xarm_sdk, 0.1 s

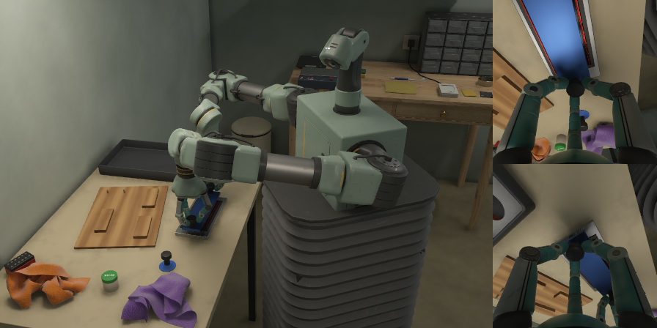R 326 -292 62, 0 0 -100, 7 100 0, 24, tips 0 -20 146, 18 10 146, -17 10 146. L 418 -138 63, 1 -1 -100, -95 31 -1, 24, tips 0 20 146, 16 -10 146, -17 -10 146. Base. Camera 601 1049 915, -25 -83 -49, -96 29 -2
right.set_servo_cartesian([325.8, -291.5, 62.3, -179.9, -0.1, 175.8])
right.set_gripper_position(142)
right.move_thumb(0.0, -19.8, 146.0)
right.move_index(17.6, 10.0, 146.4)
right.move_middle(-17.0, 9.6, 145.8)
left.set_servo_cartesian([418.5, -137.8, 62.9, -179.6, -0.2, -108.0])
left.set_gripper_position(141)
left.move_thumb(0.0, 20.4, 146.3)
left.move_index(16.4, -9.6, 145.9)
left.move_middle(-16.9, -10.3, 146.0)
base.move(0.0, 0.0, 0.0)

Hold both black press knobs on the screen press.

right.set_servo_cartesian([325.8, -291.6, 62.8, -180.1, 0.3, 149.8])
right.set_gripper_position(54)
right.move_thumb(0.0, -16.8, 145.0)
right.move_index(13.6, 8.0, 144.4)
right.move_middle(-13.0, 7.6, 143.8)
left.set_servo_cartesian([416.6, -137.9, 62.6, -179.7, -0.2, -134.0])
left.set_gripper_position(56)
left.move_thumb(0.0, 17.4, 144.3)
left.move_index(12.4, -6.6, 143.9)
left.move_middle(-12.9, -7.3, 144.0)
base.move(-0.1, 0.1, 0.0)
